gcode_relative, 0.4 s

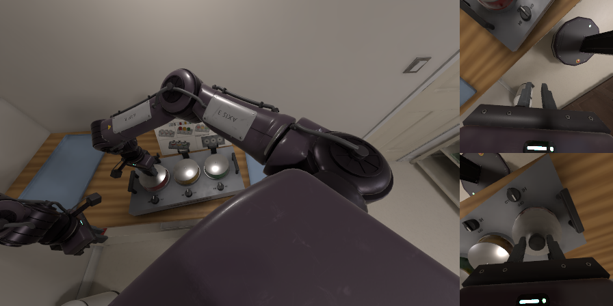R 583 -24 152, 0 -1 -100, 86 52 -1, 43. L 438 195 216, 0 0 -100, -100 -7 0, 20. Base. Head -45 55. Camera 109 -49 762, 40 -41 -82, -71 -71 0

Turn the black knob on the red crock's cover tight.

T1 G91 G1 X0.3 Y0.1 Z0.9 A0.2 B0.1 C46.2 S42.7
